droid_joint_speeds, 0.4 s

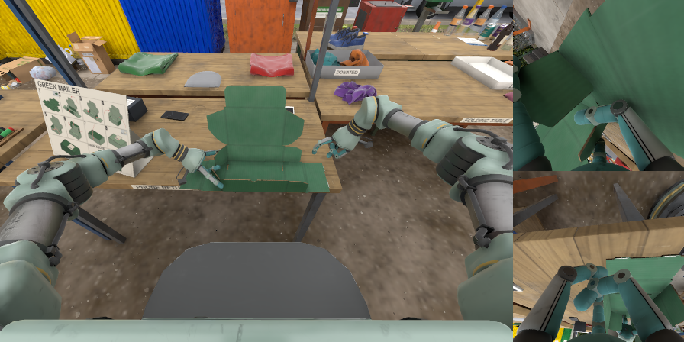R joints 79 39 -89 59 -103 81 32, 635 -292 837, 11 28 -95, -78 61 9, 41, tips 0 7 134, -18 -10 95, -51 29 147. L joints 68 38 -89 64 -68 68 74, 570 147 805, -1 -74 -67, 2 67 -74, 142, tips 0 -27 116, 94 -53 130, -93 -49 134. Torso joints 349. Base. Head 0 50. Camera 103 0 1379, 64 0 -77, 0 -100 0

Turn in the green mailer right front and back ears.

[0.00, -0.04, -0.01, 0.25, -0.08, -0.06, 0.33, 0.67, 0.000, 0.000, 0.000, 0.000, 0.000, 0.000, -0.016, 0.009, 0.001, 0.00, 0.00, 0.00, 0.01, 0.00, -0.01, 0.01, 0.01, 0.000, 0.000, 0.000, 0.000, 0.000, 0.000, 0.000, 0.000, 0.000, 0.000, 0.000, 0.000, 0.000, 0.00, 0.00]
